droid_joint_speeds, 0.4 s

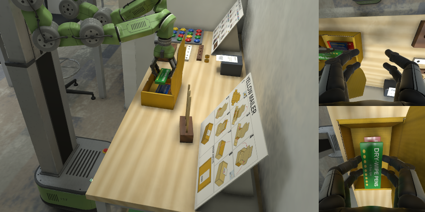R joints -24 10 68 24 46 -129 72, 546 7 958, 0 0 -100, 100 -4 0, 41, tips 19 -28 146, 18 29 146, -18 29 146, -18 -28 146. L joints 3 -18 78 60 69 -148 -32, 510 185 1007, 14 -14 -98, 5 99 -14, 59, tips 19 38 147, 18 -37 147, -18 -37 147, -18 37 147. Torso joints 757. Base. Camera 738 -1127 1583, -15 80 -58, 98 19 2

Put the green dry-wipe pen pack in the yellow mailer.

[0.01, -0.02, 0.01, 0.01, 0.00, 0.00, -0.01, 0.79, 0.000, 0.000, 0.000, 0.000, 0.000, 0.000, 0.000, 0.000, 0.000, 0.000, 0.000, 0.000, 0.00, -0.01, 0.01, 0.01, 0.00, 0.00, 0.00, 0.53, 0.000, 0.000, 0.000, 0.000, 0.000, 0.000, 0.000, 0.000, 0.000, 0.000, 0.000, 0.000, 0.000, 0.000, 0.000, 0.000]
